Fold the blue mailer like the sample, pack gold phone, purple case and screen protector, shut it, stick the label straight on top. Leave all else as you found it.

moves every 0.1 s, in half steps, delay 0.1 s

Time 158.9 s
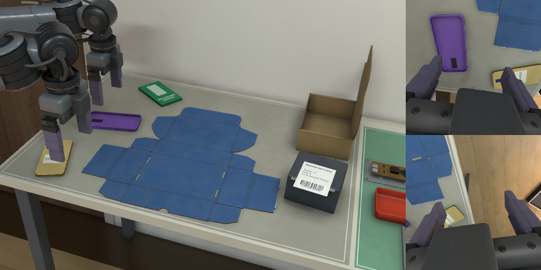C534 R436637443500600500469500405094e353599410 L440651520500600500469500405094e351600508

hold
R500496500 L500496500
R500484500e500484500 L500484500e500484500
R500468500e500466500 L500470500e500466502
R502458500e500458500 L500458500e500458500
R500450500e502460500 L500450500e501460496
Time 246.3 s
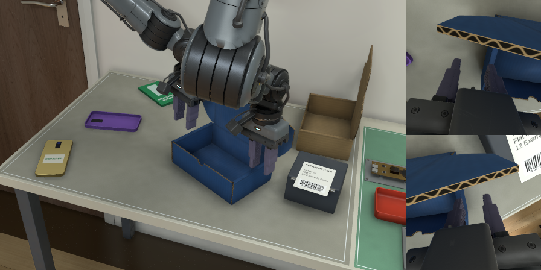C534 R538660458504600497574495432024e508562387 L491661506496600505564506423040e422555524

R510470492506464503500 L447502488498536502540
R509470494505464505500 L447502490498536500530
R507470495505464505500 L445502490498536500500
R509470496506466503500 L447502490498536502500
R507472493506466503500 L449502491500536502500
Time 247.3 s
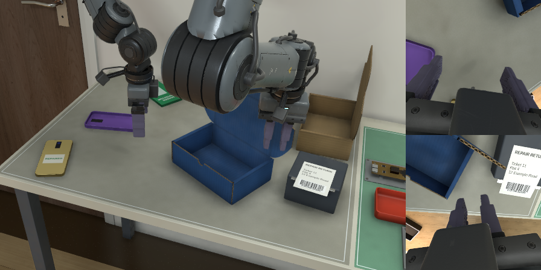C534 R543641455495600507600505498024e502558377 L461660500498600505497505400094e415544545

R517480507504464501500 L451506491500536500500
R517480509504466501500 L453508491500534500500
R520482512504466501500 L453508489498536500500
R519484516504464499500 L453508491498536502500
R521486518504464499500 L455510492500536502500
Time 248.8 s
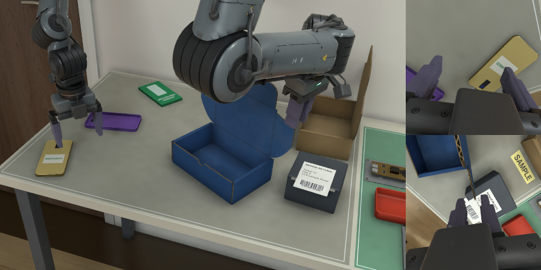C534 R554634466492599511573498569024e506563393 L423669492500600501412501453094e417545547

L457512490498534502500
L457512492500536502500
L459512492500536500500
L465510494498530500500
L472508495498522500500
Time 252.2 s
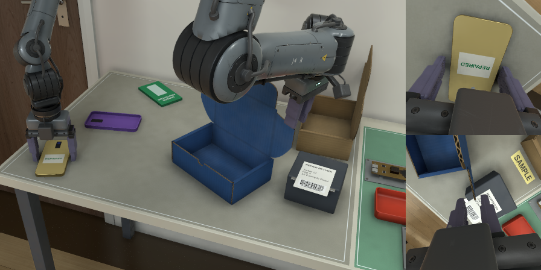C534 R554634466492599512573498569024e506563393 L408682490500600500400500493085e421552536

hold
L500500500500500500497
hold
L500500500500500500497
hold
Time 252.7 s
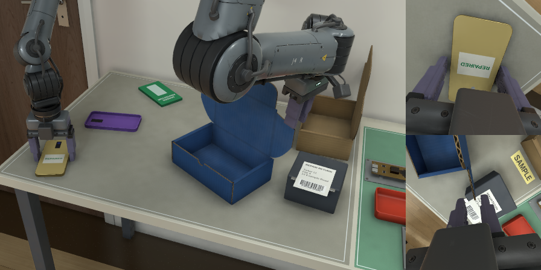C534 R554634466492599512573498569024e506563393 L408682490500600500400500493076e421552536

L500500500500500500497
hold
L500500500500500500497
hold
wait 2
L500484500
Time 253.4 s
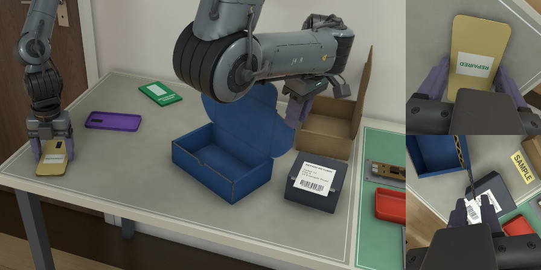C534 R554634466492599512573498569024e506563393 L408682490500600500400499493072e421552536

L502468500
L510460500500498500500e498486534
L529456497500496500500
L558458494500494500500
L580460494502490500500
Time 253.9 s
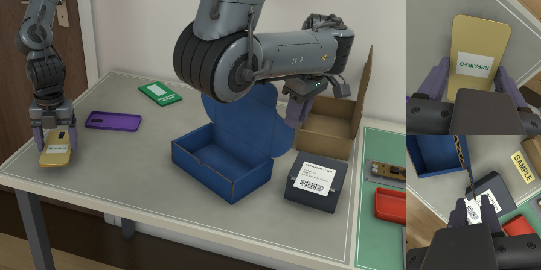C534 R554634466492599512573498569024e506563393 L415671489499600500400499490072e420548545

L593460493500488500500
L593458491500488500500
L593464493500488498500
L595470491500486498500
L599484492500482500500
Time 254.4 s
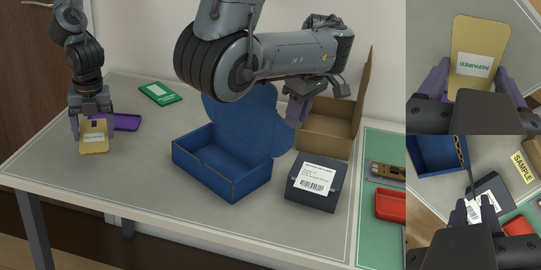C534 R554634466492599512573498569024e506563393 L442661487500600500402500478072e424547551

L599496490500480500500
L601500490500480500500
L601500490500480500500
L601502492500478500500
L599502492500478500500
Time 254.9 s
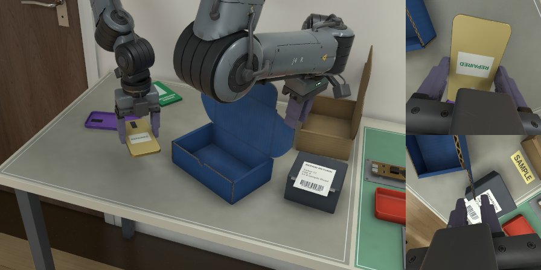C534 R554634466492599512573498569024e506563393 L470661484499600500409499459072e430553545

L601502492500478498500
L603500490500478498500
L601500490500480500500
L599500490500480500500
L597502491500480500500
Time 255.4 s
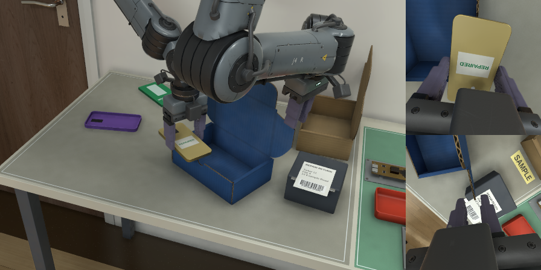C534 R554634466492599511573498569024e506563393 L498661482500600500419500441072e439561532

L591500492500480500500
L570500495500486500500
L543500496500492498500
L518500499500496500500
L504498501500498500500
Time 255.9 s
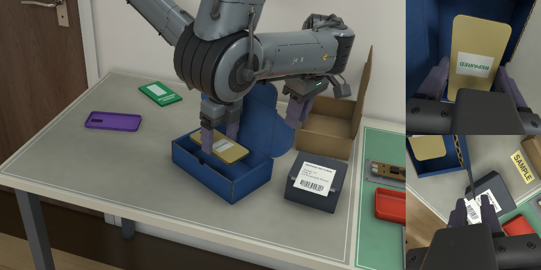C534 R554634466492599512573498569024e506563393 L515662481499600500427500432072e447564524

L500498500
hold
L500502500
L500514500
L502530500
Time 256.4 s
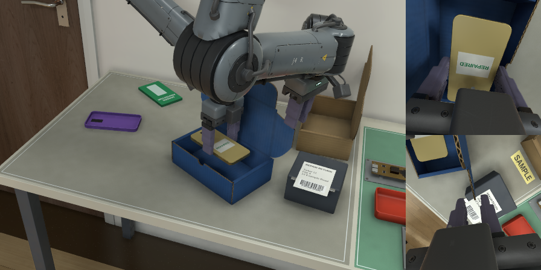C534 R554634466492599512573498569024e506563393 L514663481500600500427500432072e448565524

L504552499
L505568497
L505562497
L502546498
L500532500
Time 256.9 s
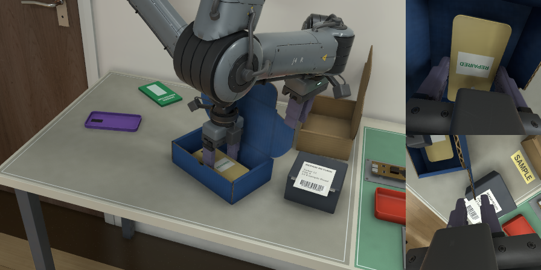C534 R554634466492599511573498569024e506563393 L516678480500600500427500432072e456566518

L500522500500500500508
L502512500
hold
hold
hold
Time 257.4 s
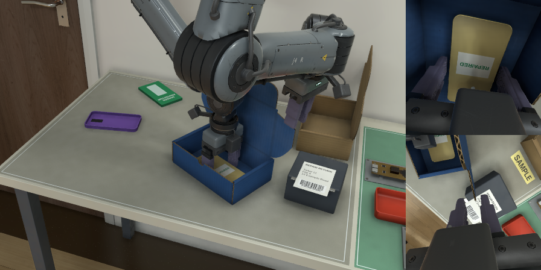C534 R554634466492599512573498569024e506563393 L516682480500600500427500432080e459566516

hold
L500484500
L498464500
L498436502
L500416502500500500514
L495424503
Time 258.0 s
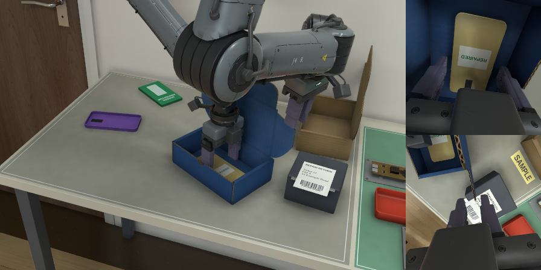C534 R554634466492599512573498569024e506563393 L516671480500600500427500432080e451565522

L486444510500498500500
L460468527500490500500
L436488547500484500500
L421500557500482500500
L418502558500480500500
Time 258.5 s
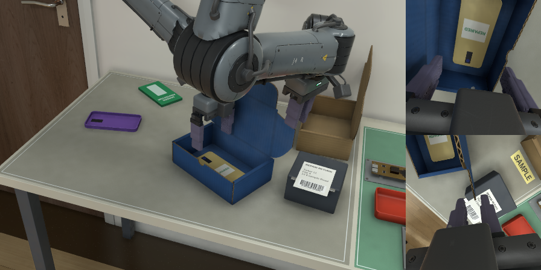C534 R554634466492599512573498569024e506563393 L505660488500600500433500426094e435560530

L416502560500480500500
L416504562500480500500
L418506560500480500500
L418508558500478500500
L418512558502478500500
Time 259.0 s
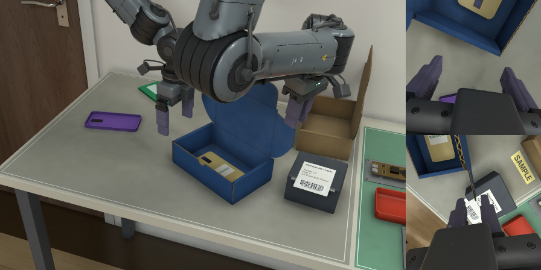C534 R554634466492599512573498569024e506563393 L482661504500600500449500414094e416549537

L416518560502478500500
L418522558500476500500
L418524558500476500500
L418526558500476500500
L421526557500476500500
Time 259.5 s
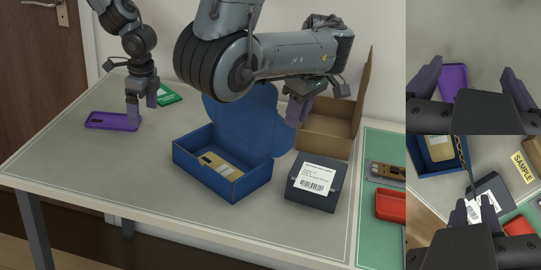C534 R554634466492599512573498569024e506563393 L459667521500600500470500405094e406539540

L423526555500478500500
L428524552500480500500
L444516541500484500500
L465510526500490500500
L486506512500494502500
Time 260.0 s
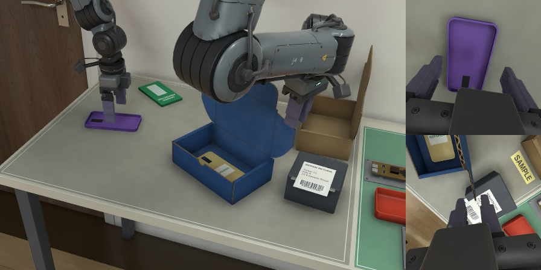C534 R554634466492599512573498569024e506563393 L440673534500600500488500401094e403535541

hold
L500500498
hold
hold
L500500500
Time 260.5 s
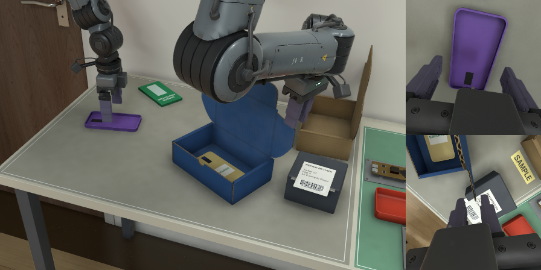C534 R554634466492599512573498569024e506563393 L439673535499600500490500401094e403535541

L500506500
L500516502500502498500
L502524502
L502530502
L502530502
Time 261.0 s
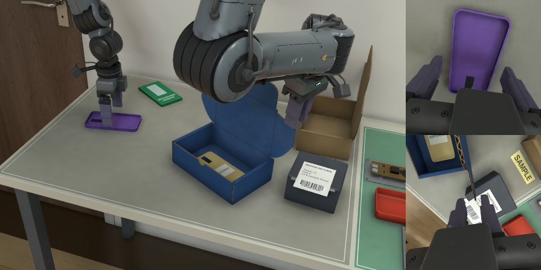C534 R554634466492599512573498569024e506563393 L439678535500600500489500401094e406539540

L502524500
L500516500
hold
hold
L500500500500500500497
L500500500
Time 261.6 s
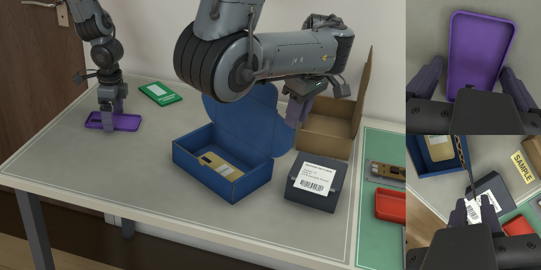C534 R554634466492599512573498569024e506563393 L439682535500600500489500401094e409542538

hold
hold
hold
L500500500500500500497
hold
L500500500500500500497
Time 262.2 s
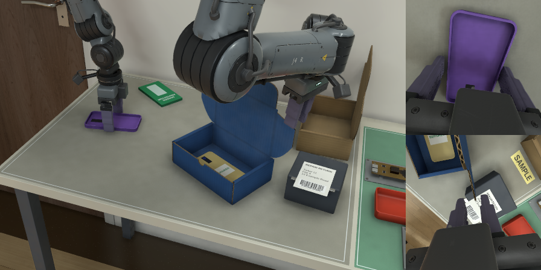C534 R554634466492599512573498569024e506563393 L439682535500600500489500401088e409542538

hold
L500500500500500500497
hold
L500500500500500500497
hold
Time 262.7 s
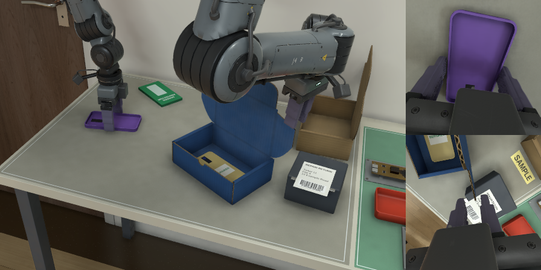C534 R554634466492599512573498569024e506563393 L439682535500600500489500401079e409542538

L500500500500500500497
hold
hold
L500500500500500500496
L500500500500500500509
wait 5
L500484500
L502468498
L507460495500502500500
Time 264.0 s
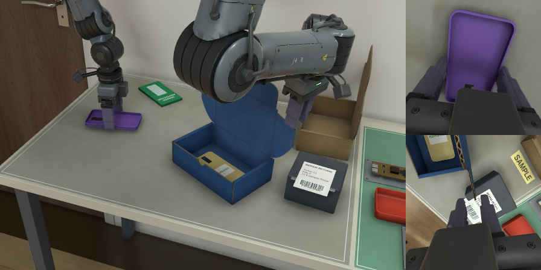C534 R554634466492599512573498569024e506563393 L439678535500600500489500401078e406539539

L521456484500504500500
L545454467500508500500
L564456453500512500500
L572456448500512500500
L573456446500514498500
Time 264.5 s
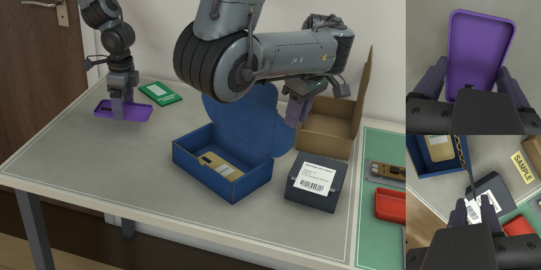C534 R554634466492599512573498569024e506563393 L450667527500600500482500402078e404535541

L575464445500516498500
L577476443500518500500
L582490442500522500500
L582498442500524500500
L582502440500526500500
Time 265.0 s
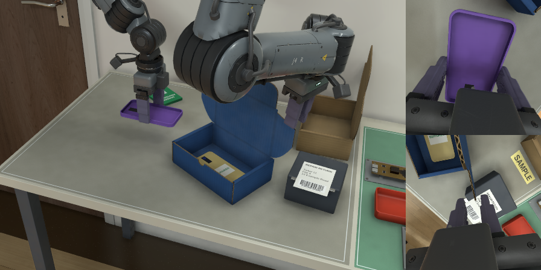C534 R554634466492599511573498569024e506563393 L474660510501600500462500407078e412545537

L580502439500526500500
L582502440500524500500
L582502440500524500500
L582500440500526500500
L580500441500526500500
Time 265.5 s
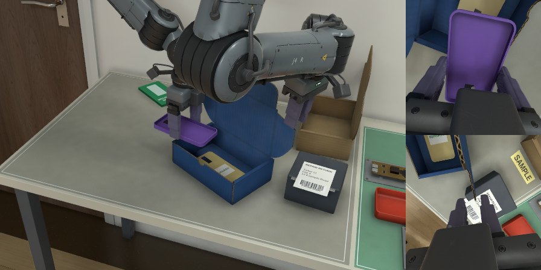C534 R554634466492599511573498569024e506563393 L497661493501600500440501420078e430558531

L577502445500524500500
L572502448500522500500
L554500461500516500500
L531498475500510500500
L512500490
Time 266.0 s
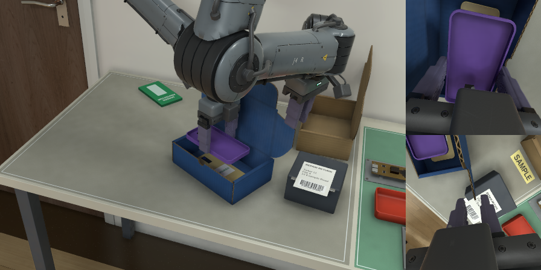C534 R554634466492599511573498569024e506563393 L514661481500600501427501432078e446564525

L504500499498502500500
hold
hold
L498512500
L500528500
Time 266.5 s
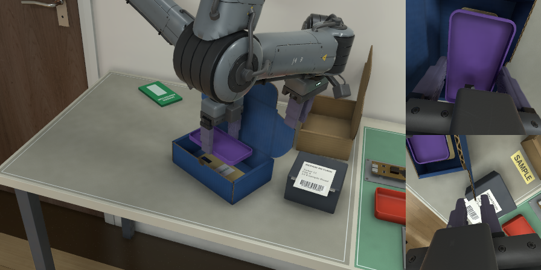C534 R554634466492599512573498569024e506563393 L514662481500600500426500432078e447564524

L502548500
L504562503
L502556502
L500542502
L500528502
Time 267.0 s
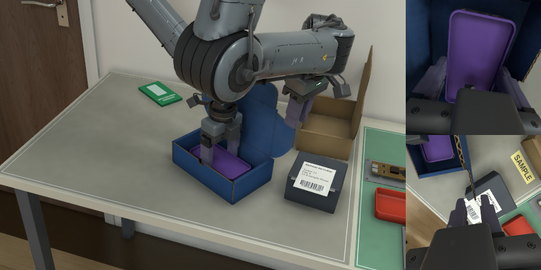C534 R554634466492599511573498569024e506563393 L515676481500600500426500432078e454566520

L502520500500500500510
L500510500500500500508
hold
L498500500
hold
